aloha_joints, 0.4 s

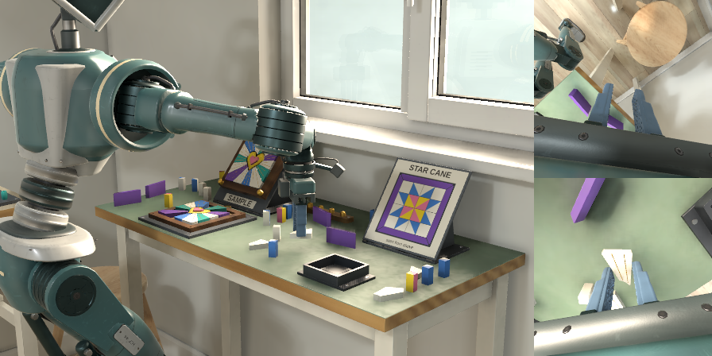R joints 77 77 -93 118 -100 78 -104, 366 -345 50, -1 -1 -100, -55 -84 1, 26. L joints 88 99 -84 130 -87 92 -21, 290 398 155, 0 -1 -100, 80 60 -1, 28. Torso joints 351. Base. Camera -763 -1481 572, 65 72 -25, 74 -68 -2
[1.530, 1.721, -1.471, 2.267, -1.520, 1.610, -0.375, 0.25, 1.351, 1.338, -1.629, 2.060, -1.747, 1.366, -1.819, 0.24, 0.351, 0.000, 0.000, 0.000]

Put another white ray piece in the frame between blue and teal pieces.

[1.524, 1.721, -1.475, 2.267, -1.526, 1.601, -0.375, 0.25, 1.400, 1.165, -1.614, 2.185, -1.762, 1.452, -1.713, 0.20, 0.354, 0.000, 0.000, 0.000]
